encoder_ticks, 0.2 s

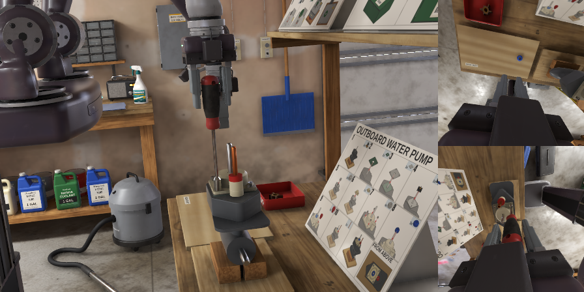R joints -10 7 24 112 0 37 95, 378 -132 391, 0 0 -100, -100 -9 0, 48. L joints -1 9 63 72 0 35 1, 437 185 284, 1 0 -100, 0 -100 0, 19. Torso joints 993. Base. Camera 267 -1110 533, 12 97 -23, 99 -14 -7
1930,2129,2325,3319,2045,2469,3131,48,2042,2154,2762,2872,2049,2443,2056,19,993,0,0,2048

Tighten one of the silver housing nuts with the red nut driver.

1932,2128,2326,3319,2050,2472,2806,48,2042,2154,2762,2872,2049,2443,2056,19,993,0,0,2048
